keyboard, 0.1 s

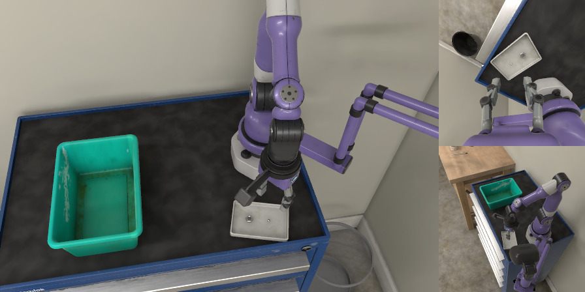R 107 698 444, 0 100 5, -76 -3 65, 44. Camera 801, 0 77 63, 100 0 0

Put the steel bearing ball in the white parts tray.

> r5 z2
